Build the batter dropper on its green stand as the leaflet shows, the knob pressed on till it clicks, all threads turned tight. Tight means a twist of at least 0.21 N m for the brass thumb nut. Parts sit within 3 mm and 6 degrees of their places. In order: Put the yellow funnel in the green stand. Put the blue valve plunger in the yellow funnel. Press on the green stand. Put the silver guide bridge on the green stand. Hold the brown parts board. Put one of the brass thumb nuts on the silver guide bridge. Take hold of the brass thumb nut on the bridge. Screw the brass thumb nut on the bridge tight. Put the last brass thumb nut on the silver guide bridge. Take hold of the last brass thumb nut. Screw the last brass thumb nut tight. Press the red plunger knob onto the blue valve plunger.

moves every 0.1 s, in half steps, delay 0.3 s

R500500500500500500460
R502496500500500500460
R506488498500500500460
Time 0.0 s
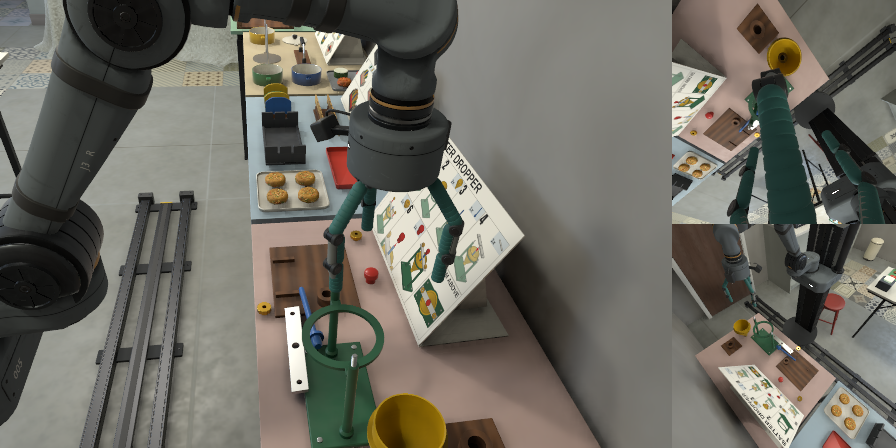C537 R518608369500600500518500402128e459532360

R516500495500500500460
R529526492500500500460
R541554488500500500460
R549574485500500500460
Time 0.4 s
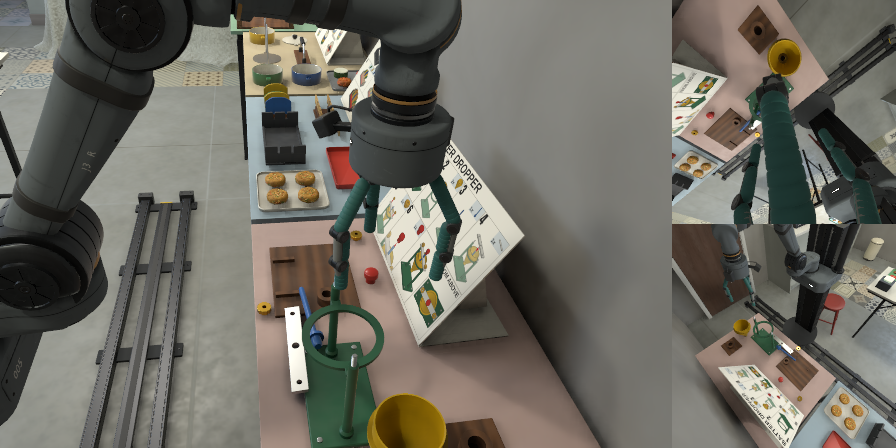C537 R519607369500600500518500402114e459532360

R553586483500500498460
R555596483502500498460
R555600483502500498460
R555600485500500498466
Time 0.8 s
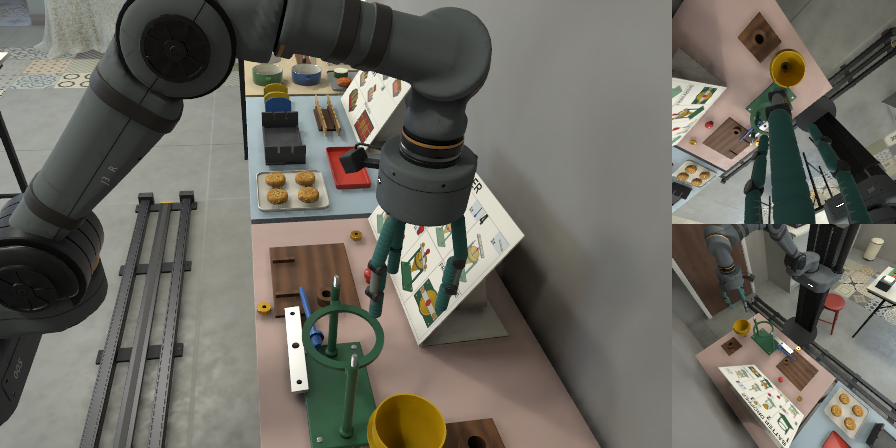C537 R529622366499600499518500402073e471540359

R549594487
R539586490
R529572492
R518560495
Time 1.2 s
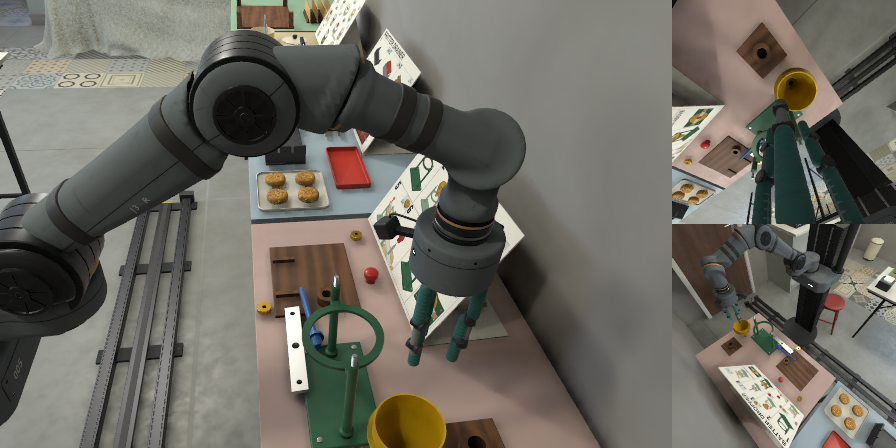C537 R540644363498600500518500402037e484553358

R510544499
R504530500
R500516502
R500506500
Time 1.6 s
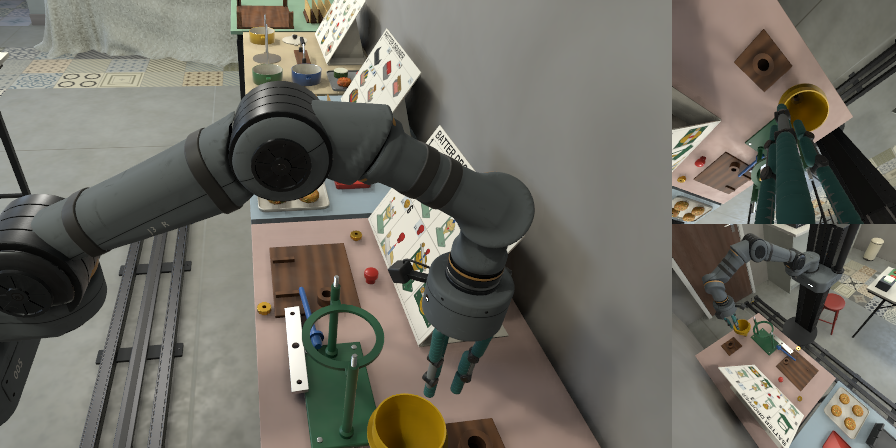C537 R544656361499600500518500402030e488560357

hold
R500500500
hold
hold
hold
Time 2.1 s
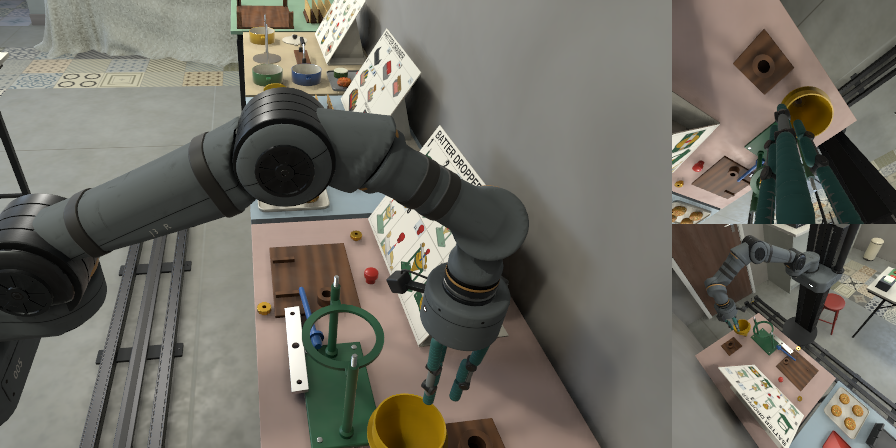C537 R544659362500600500518500402030e489562357

R500510500500500500497
R500524500
R500538500
R498544500
R498540500
R500532500
